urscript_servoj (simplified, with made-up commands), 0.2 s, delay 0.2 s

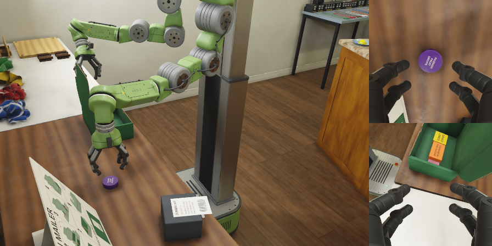R joints 30 -9 91 15 101 -152 24, 475 -260 165, 0 64 -77, 94 27 22, 59, tips 18 -38 147, 18 38 147, -18 38 146, -18 -37 147. L joints 19 15 56 28 42 -122 21, 576 365 84, 0 0 -100, -100 4 0, 64, tips 18 40 146, 18 -40 147, -18 -39 146, -18 39 147. Torso joints 722. Base. Camera 798 1304 800, -41 -76 -50, -89 46 3
right: servoj([0.5160, -0.1586, 1.5966, 0.2611, 1.7686, -2.6556, 0.4235])
right: rq_move(135)
right: set_thumb([0.018, -0.038, 0.147])
right: set_index([0.018, 0.038, 0.147])
right: set_middle([-0.018, 0.038, 0.146])
right: set_ring([-0.018, -0.037, 0.147])
left: servoj([0.3277, 0.2539, 0.9844, 0.4895, 0.7372, -2.1342, 0.3662])
left: rq_move(126)
left: set_thumb([0.018, 0.040, 0.146])
left: set_index([0.018, -0.040, 0.147])
left: set_middle([-0.018, -0.039, 0.146])
left: set_ring([-0.018, 0.039, 0.147])
set_torso([0.722])
set_base([0.000, 0.000, 0.0000])

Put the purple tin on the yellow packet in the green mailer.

right: rq_move(134)
right: set_middle([-0.018, 0.038, 0.147])
right: set_ring([-0.018, -0.038, 0.147])
left: servoj([0.3271, 0.2674, 0.8468, 0.5052, 0.6481, -1.9738, 0.2776])
left: rq_move(125)
left: set_ring([-0.018, 0.039, 0.146])
set_base([0.000, 0.000, -0.0001])
